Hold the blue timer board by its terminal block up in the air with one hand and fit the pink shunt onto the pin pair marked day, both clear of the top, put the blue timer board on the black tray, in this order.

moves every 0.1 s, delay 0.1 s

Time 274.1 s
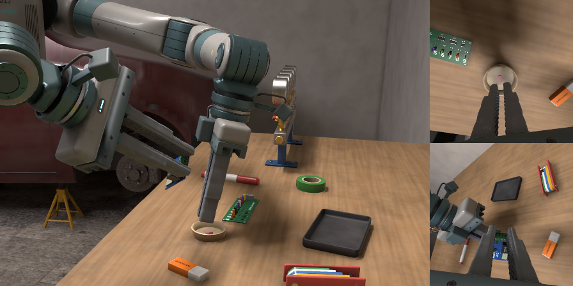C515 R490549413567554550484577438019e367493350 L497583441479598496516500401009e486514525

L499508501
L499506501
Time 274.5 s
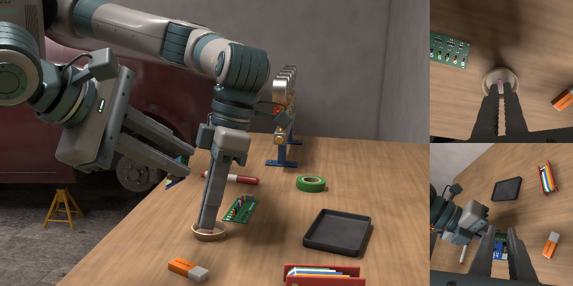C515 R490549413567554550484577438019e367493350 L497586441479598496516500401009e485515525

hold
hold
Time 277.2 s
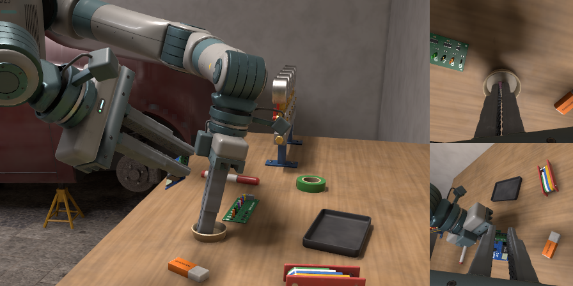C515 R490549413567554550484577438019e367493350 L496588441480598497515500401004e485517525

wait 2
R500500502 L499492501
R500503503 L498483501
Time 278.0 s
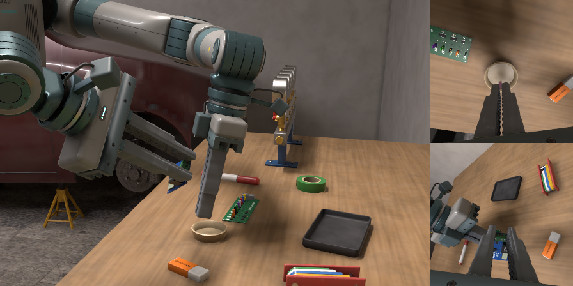C515 R491551413568553551485578439019e368494350 L495579441480598494517497401004e487513527

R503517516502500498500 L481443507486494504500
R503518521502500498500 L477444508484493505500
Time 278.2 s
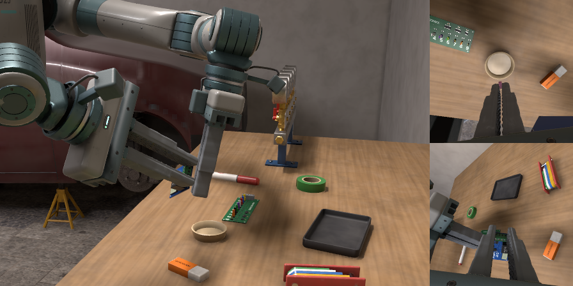C515 R492554415568552551485579440019e369496350 L493569441479597487519491402004e490510532

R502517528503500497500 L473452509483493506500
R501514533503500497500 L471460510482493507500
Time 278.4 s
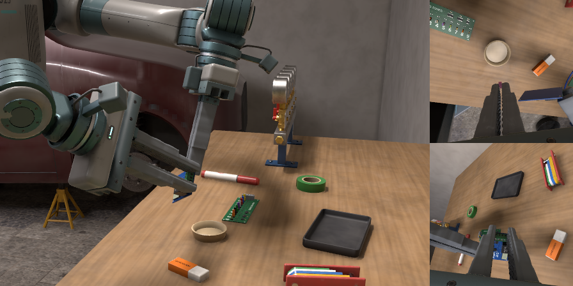C515 R493557418569551552486579441019e371499350 L490560443478595478524483404004e493508540

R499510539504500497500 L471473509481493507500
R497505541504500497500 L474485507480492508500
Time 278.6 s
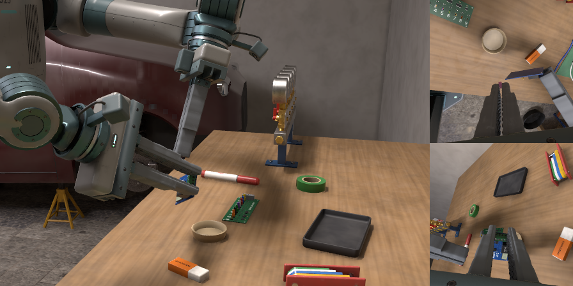C515 R493560423570549553488581442019e373503350 L485554444476591467528474407004e495509547

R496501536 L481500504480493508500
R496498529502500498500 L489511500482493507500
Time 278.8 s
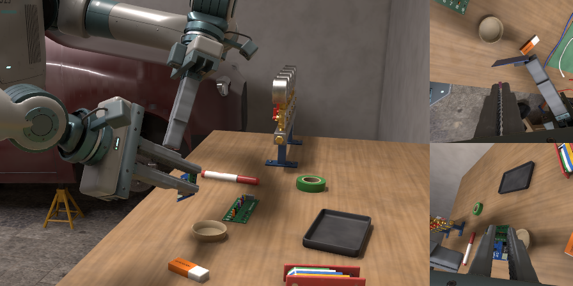C515 R493561430570546554489582444019e375508350 L481552445474586456533466412004e497514555

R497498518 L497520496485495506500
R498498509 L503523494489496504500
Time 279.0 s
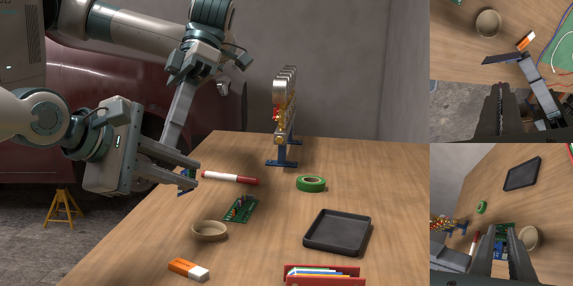C515 R492561434571545554489583445019e376511351 L480554445472580447538459417004e496521562

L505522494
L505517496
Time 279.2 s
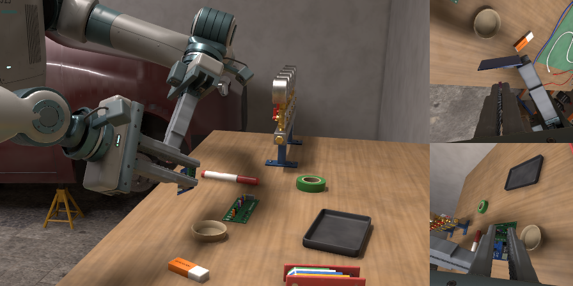C515 R492561435571545554490583445019e376512351 L481558444471576442541455421004e495527565

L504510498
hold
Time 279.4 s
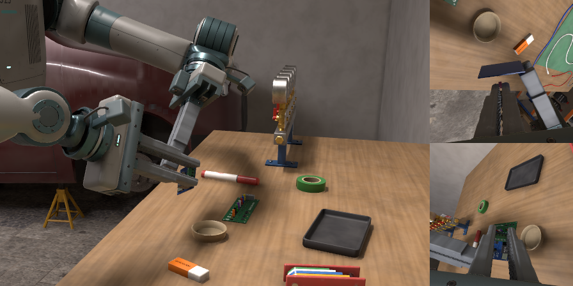C515 R492561435571545555490583445019e376512351 L481561443471575441541454421004e494530565

hold
hold
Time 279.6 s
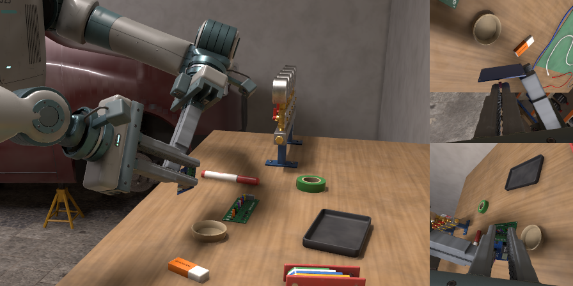C515 R492560435571545555490583445019e376512351 L482562443471575441541454422004e493531565

hold
L499499501499500500500
L499499501499500501500
L500500502498501502500
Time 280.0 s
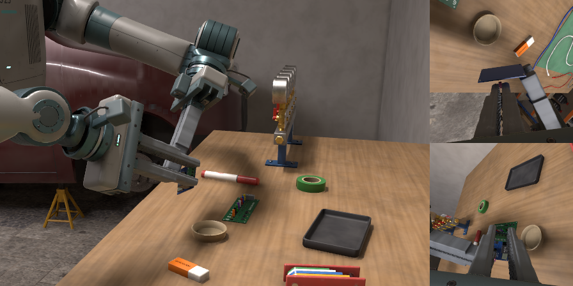C515 R492560435571545555490583445019e376512351 L482562443471575441541454422004e493531565

L501500502497502504500
L501500502496503504500
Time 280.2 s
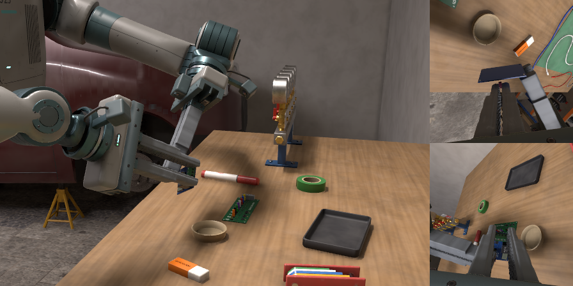C515 R492560435571545555490583445019e376512351 L482562443470574440542454422004e493532565

L501499502496503505500
L501499502496503505500
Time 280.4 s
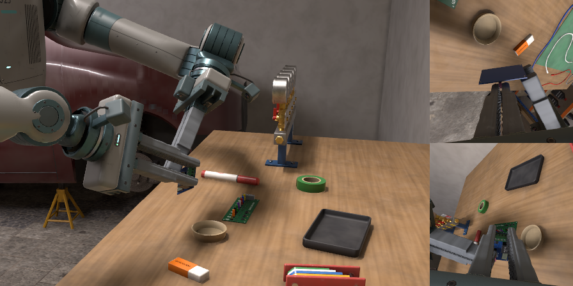C515 R492560435571545555490583445019e376512351 L482562443468573439542453422004e493533566

L500498502496503506500
L499499502496503506500
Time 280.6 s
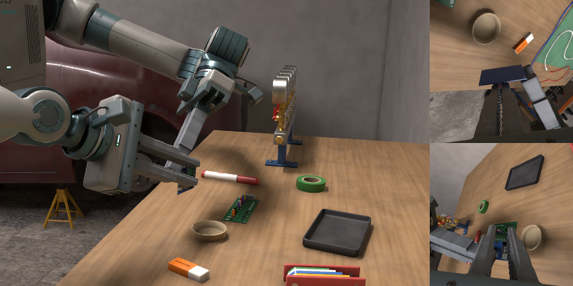C515 R492560435571545555490583445019e376512351 L483562443464570438542453422004e492535566

L499498501496503505500
hold
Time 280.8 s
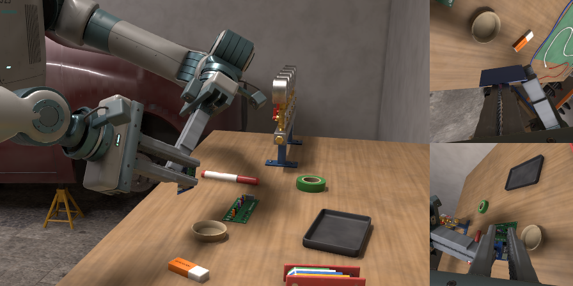C515 R492560435571545555490583445019e376512351 L483562443461567437542453423004e491536566

hold
hold
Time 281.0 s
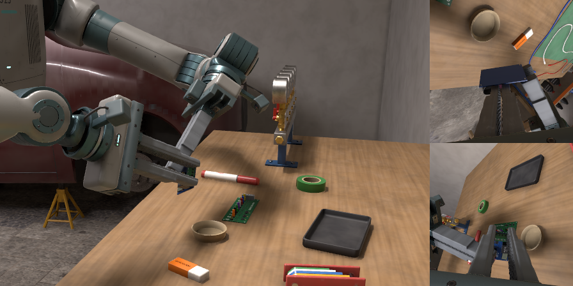C515 R492560435571545555490583445019e376512351 L483562443458565437542452423004e491537566

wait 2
L499499502501500499500
L500499502
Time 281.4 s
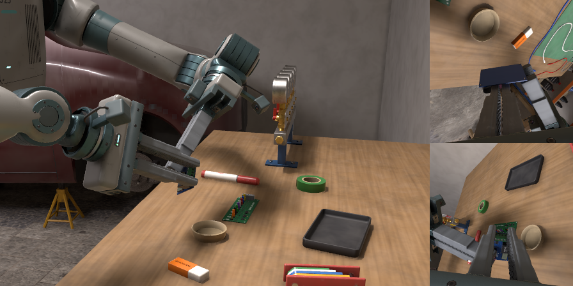C515 R492560435571545555490583445019e376512351 L483562443458565437542452423004e491537566

L500499502502500498500
L501500502
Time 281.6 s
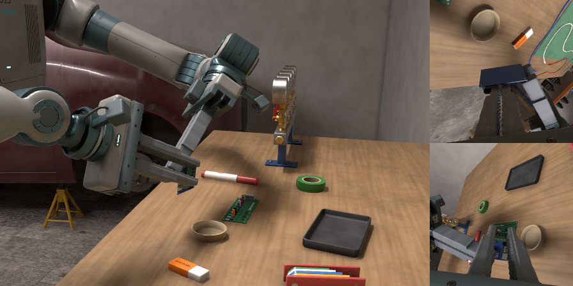C515 R492560435571545555490583445019e376512351 L483562443458566437542452423004e491537566

L501500502501499498500
L501500502501499498500
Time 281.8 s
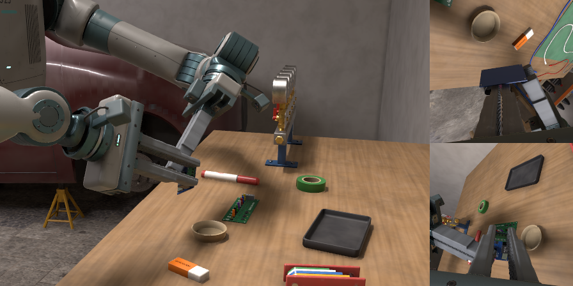C515 R492560435571545555490583445019e376512351 L483562443459567438541453422004e491536566

L501500502501498498500
L502500502501498498500
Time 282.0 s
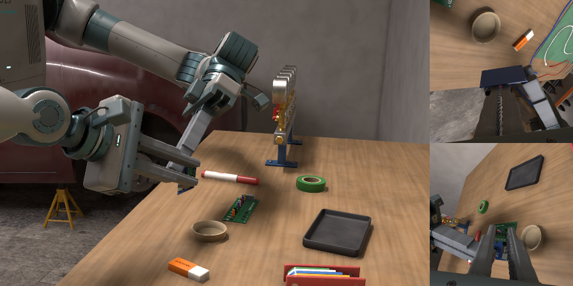C515 R492560435571545555490583445019e376513351 L483563443460567438541453422004e491536566

L502500502501498497500
L503500502
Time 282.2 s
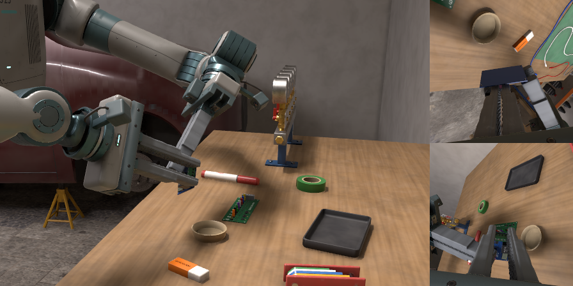C515 R492561435571545554490583445019e376513351 L483563443461568438542453422004e492536566

L503500503501499498500
L503500503
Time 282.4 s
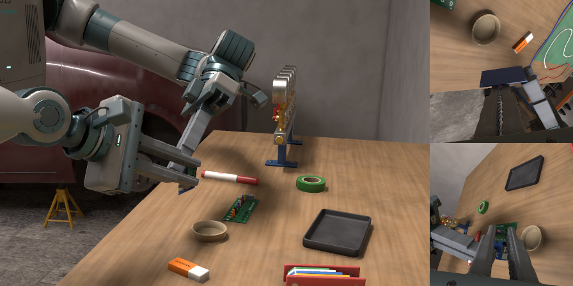C515 R493561435571545554490583445019e376513351 L484563443463569438541452423004e492535567

hold
L502500503
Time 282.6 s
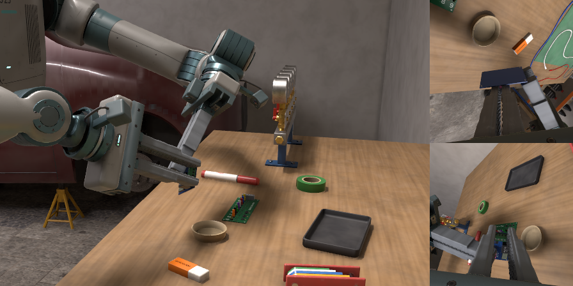C515 R493560435571544554490583445019e376513351 L484563443463569438541452422004e492535567

hold
hold
L501500503500501501500
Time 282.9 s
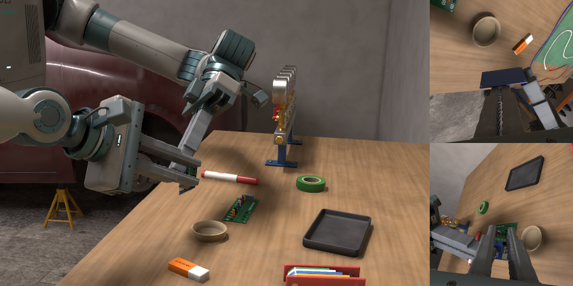C515 R493560435571544554490583445019e376513351 L484563443463569438541452422004e492535567

L500499503500503502500
L500499502500503503500
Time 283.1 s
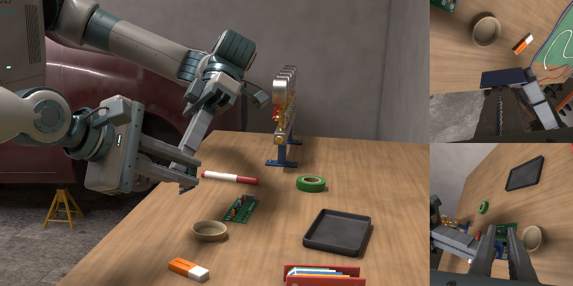C515 R493560435571544554490583445019e376513351 L484563443463569438541452422004e492535567

L500499502500502502510
L500500502500501501505
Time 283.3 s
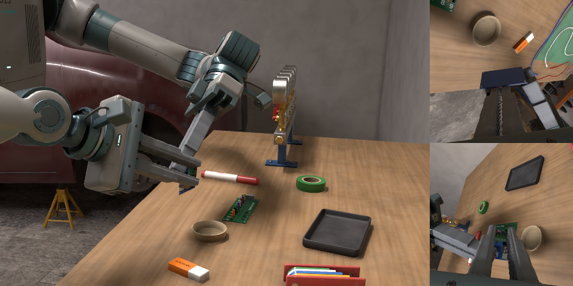C515 R493561435571544554490583445019e376513351 L484563444460568439540453422004e492535566

L499499502
hold
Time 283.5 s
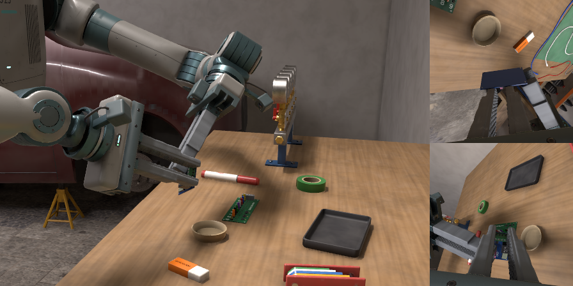C515 R492561435571545554490583445019e376513351 L484563444459568439540453421008e492536566

hold
L498499501
L497499500
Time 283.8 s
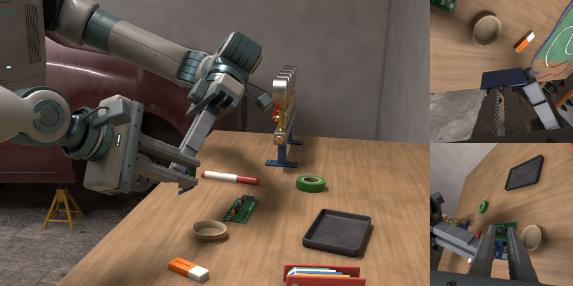C515 R492561435571545554490583445019e376513351 L484563444459568439540453421008e492536566

L496498500
L496498500499499500500
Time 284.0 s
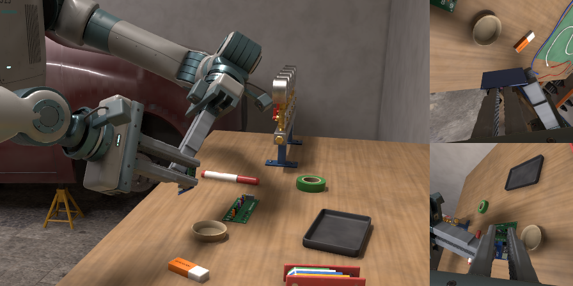C515 R492561435571545554490583445019e376513351 L484563444459568439540453421008e492536566

L497498500
hold
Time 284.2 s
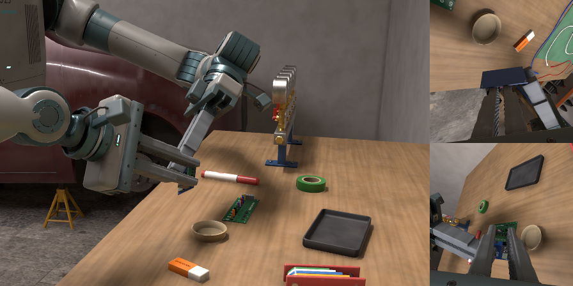C515 R492560435571545555490583445019e376512351 L484563443459568439541453422008e492536566

hold
L499499501500500500492
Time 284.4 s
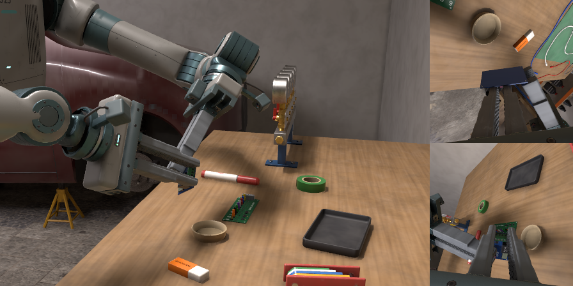C515 R492560435571545555490583445019e376512351 L484563443460567438541453422008e491536566

hold
hold
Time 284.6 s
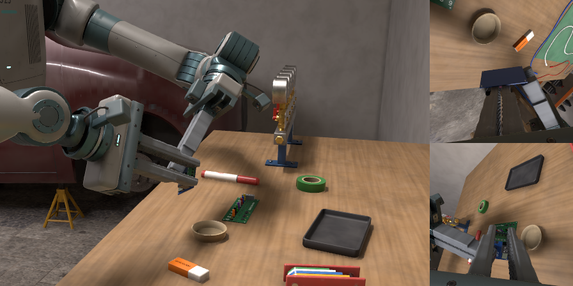C515 R492560435571545555490583445019e376512351 L484563443460567438541453422004e491536566

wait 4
L500499501500501500500
hold
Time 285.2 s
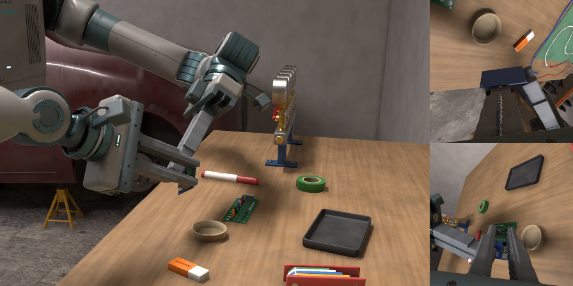C515 R492561435571545555490583445019e376512351 L484563443459567438541453422004e491536566

L501499501500501499500
L501499501500501499500
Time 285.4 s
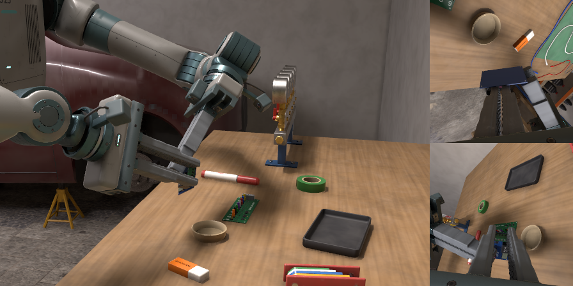C515 R492560435571545554490583445019e376513351 L484563443459567439540453421004e491536566

L502499502
L502500502
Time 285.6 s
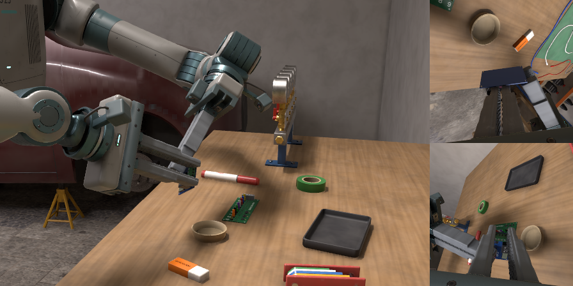C515 R493560435571545554490583445019e376513351 L484563443459567439540453421004e491536565

L503500502
L503500502
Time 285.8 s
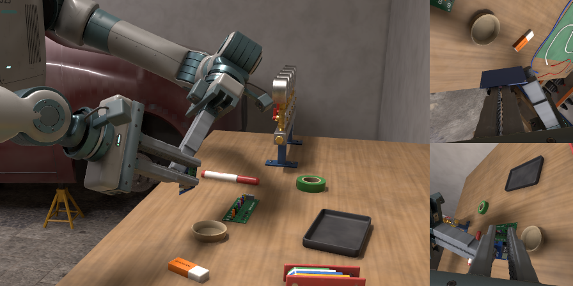C515 R493560435571545554490583445019e376513351 L484563443458567439539453421004e491536565

L503500502
hold
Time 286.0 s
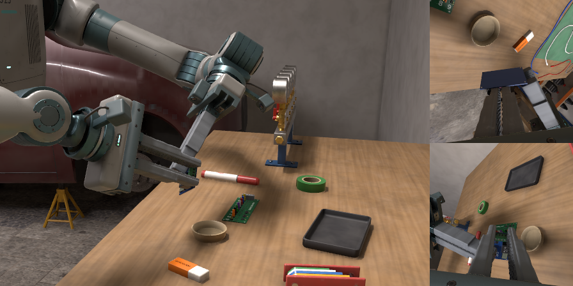C515 R493560435571545554490583445019e376513351 L485563443458567439539453421004e491536565

hold
hold
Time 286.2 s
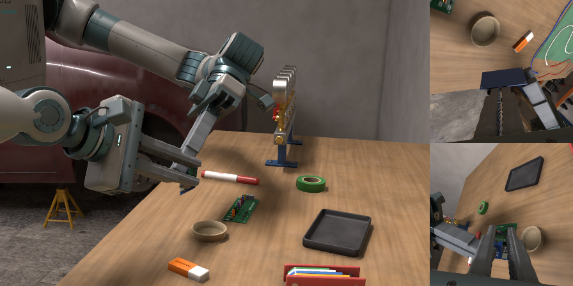C515 R493560435571544554490583445019e376513351 L485563443458567439539453421004e491536565

L499499502
L497499501
L496499501
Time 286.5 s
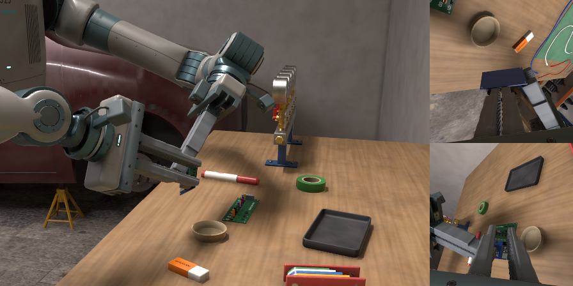C515 R493560435571544554490583445019e376513351 L485563443458567439539453421004e491536565

L497499501500499500510
L498499501500499500507
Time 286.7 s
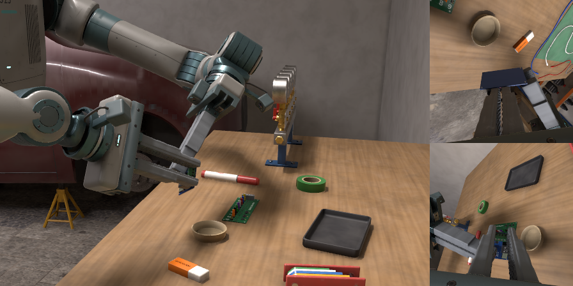C515 R492561435571545554490583445019e376513351 L484563443459568439539453421004e491536565

L498498501
L499496503
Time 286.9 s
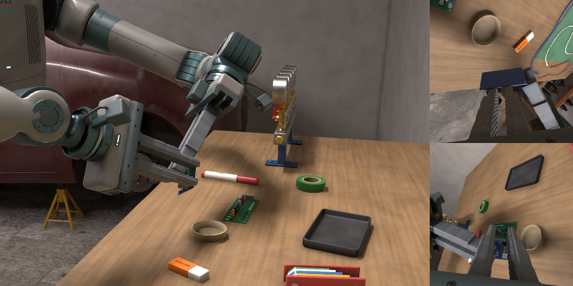C515 R492560435571545555490583445019e376512351 L484563443459568439540453421011e491536566

L500492505
L501487510
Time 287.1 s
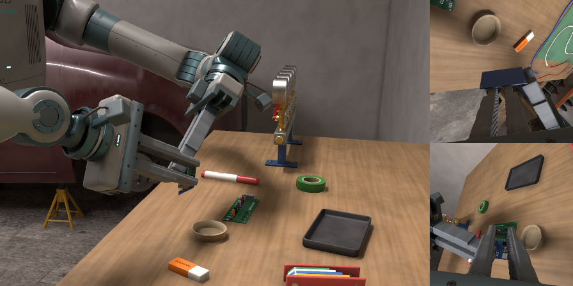C515 R492560435571545555490583445019e376512351 L484563444459568439540453421011e492536566

L502481514
L502474518
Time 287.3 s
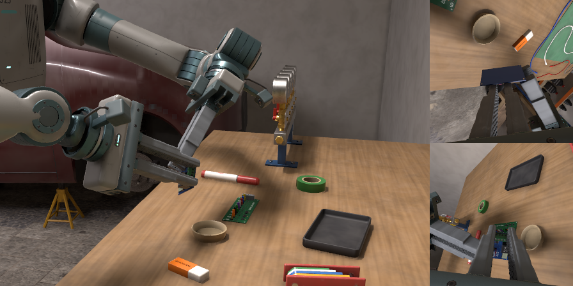C515 R492560435571545555490583445019e376512351 L485561445459568439540453422011e492535567

R500499502 L502470521500501500513
R504499501501501502500 L501471519
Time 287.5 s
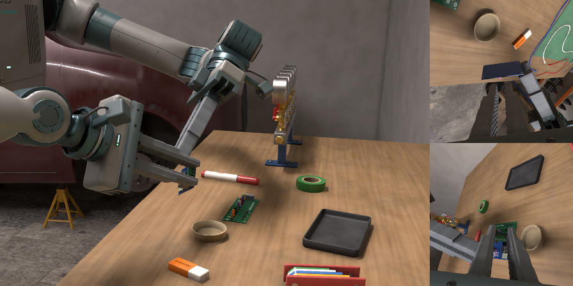C515 R492560435571545555490583445019e376512351 L485556448459568439540453421012e493533569

R511499501502501505500 L500476516500500500515
R522499501504503509500 L499485510
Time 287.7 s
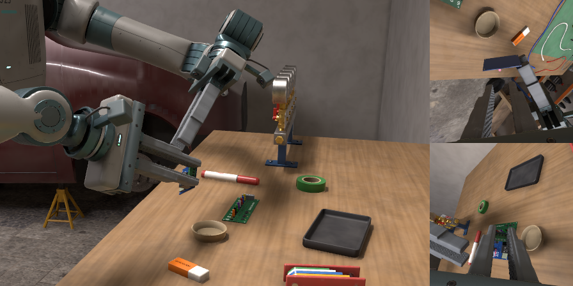C515 R493560435571545555489583446019e377513351 L486552451459568439540453421038e494531571

R532500501505505513500
R543501502507507518500
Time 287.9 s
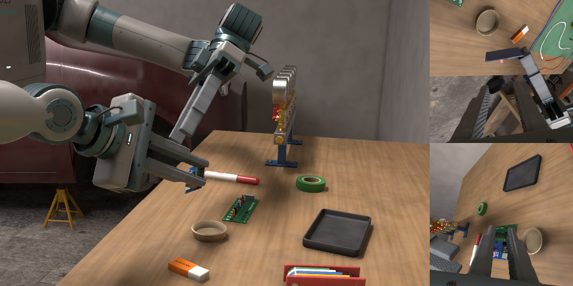C515 R497561435569547555484584448019e379515352 L485550452459568439540453421039e494529573

R550501502508509522500
R553502502508510525500
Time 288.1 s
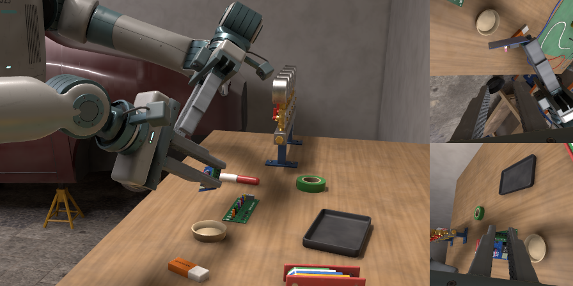C515 R504561435566552554473584452019e385520353 L485549452459568439540453421039e495529573

R553502502508511526500e569522524
R551503502508513526500
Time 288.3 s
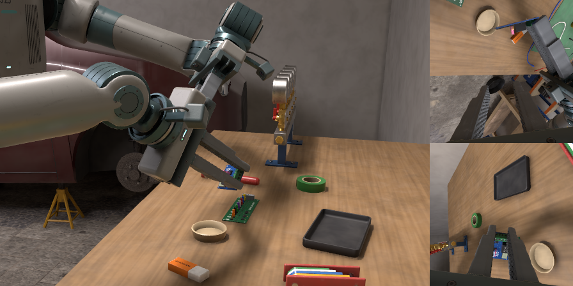C515 R513562435561559553459581459019e395525356 L486549452459568439540453421039e495529573

R548505502507514526500
R545507501506515527500
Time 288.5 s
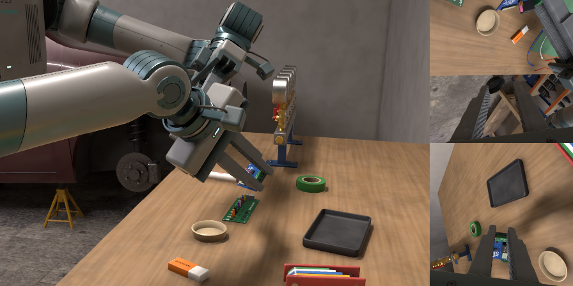C515 R522563435555564553444576466019e406528360 L486549452459568439540453421039e495529573

R542508501505516527500
R539509501504517526500
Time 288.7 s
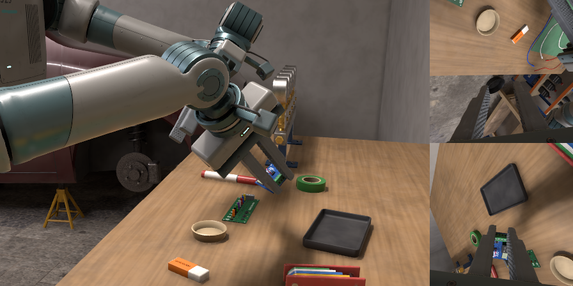C515 R529564435549571551431567474019e417530364 L486549452459568439540453421039e495529573

R535511501503518526500
R531512500502519525500
